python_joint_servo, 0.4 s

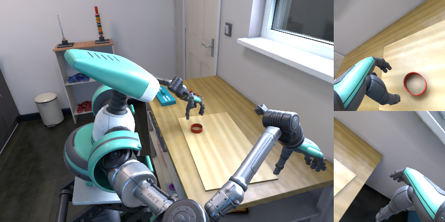R joints 121 71 -80 98 -99 80 -152, 591 -349 194, 0 0 -100, 100 -1 0, 96, tips 15 -12 123, 21 106 124, 4 106 125, -13 107 122, -28 104 102. L joints 114 71 -89 134 61 -87 79, 492 223 73, 0 -1 -100, -96 -28 0, 71, tips 15 -4 125, 24 -90 126, 6 -90 126, -10 -40 66, -21 -39 60. Torso joints 130. Base. Camera 115 -746 696, 20 84 -50, 97 -25 -5
right.servo_j([2.116, 1.231, -1.403, 1.709, -1.728, 1.393, -2.653])
right.gripper.move(0.096)
right.move_thumb(0.015, -0.012, 0.123)
right.move_index(0.021, 0.106, 0.124)
right.move_middle(0.004, 0.106, 0.125)
right.move_ring(-0.013, 0.107, 0.122)
right.move_little(-0.028, 0.104, 0.102)
left.servo_j([1.989, 1.240, -1.548, 2.334, 1.072, -1.512, 1.380])
left.gripper.move(0.071)
left.move_thumb(0.015, -0.004, 0.125)
left.move_index(0.024, -0.090, 0.126)
left.move_middle(0.006, -0.090, 0.126)
left.move_ring(-0.010, -0.040, 0.066)
left.move_little(-0.021, -0.039, 0.060)
torso.move(0.130)
base.move(0.000, 0.000, 0.000)

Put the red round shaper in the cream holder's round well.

right.servo_j([2.114, 1.232, -1.405, 1.711, -1.729, 1.391, -2.652])
left.servo_j([1.976, 1.082, -1.570, 2.341, 1.045, -1.562, 1.511])
